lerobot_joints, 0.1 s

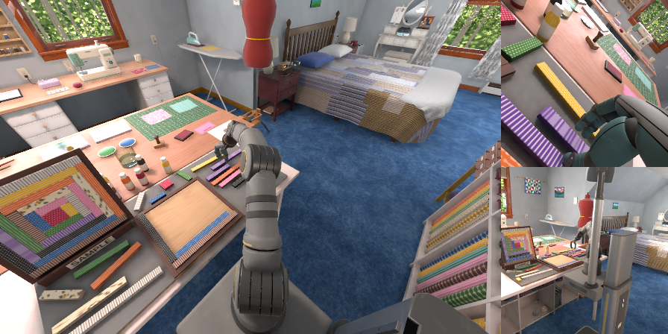R joints 50 51 21 65 9 41 -46, 559 -305 69, -6 0 -100, 100 2 -6, 28, tips 13 19 104, 20 60 105, 6 60 106. Torso joints 554. Base. Camera -4 98 670, 49 -52 -70, -73 -69 0
{"j1.pos": 50.2, "j2.pos": 50.8, "j3.pos": 20.8, "j4.pos": 65.2, "j5.pos": 8.5, "j6.pos": 40.5, "j7.pos": -46.4, "grip.pos": 35, "thumb_x.pos": 12.8, "thumb_y.pos": 18.8, "thumb_z.pos": 104.4, "index_x.pos": 20.0, "index_y.pos": 59.6, "index_z.pos": 105.2, "middle_x.pos": 5.6, "middle_y.pos": 59.9, "middle_z.pos": 105.7, "t1.pos": 553.6, "forward.pos": 0.0, "left.pos": 0.0, "turn_left.pos": 0.0}

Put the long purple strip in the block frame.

{"j1.pos": 49.6, "j2.pos": 60.3, "j3.pos": 21.4, "j4.pos": 51.7, "j5.pos": 8.7, "j6.pos": 42.6, "j7.pos": -49.1, "grip.pos": 36, "thumb_x.pos": 12.9, "thumb_y.pos": 19.2, "thumb_z.pos": 104.4, "index_x.pos": 20.0, "index_y.pos": 59.5, "index_z.pos": 105.2, "middle_x.pos": 5.5, "middle_y.pos": 59.3, "middle_z.pos": 105.7, "t1.pos": 553.6, "forward.pos": 0.0, "left.pos": -0.2, "turn_left.pos": 0.0}
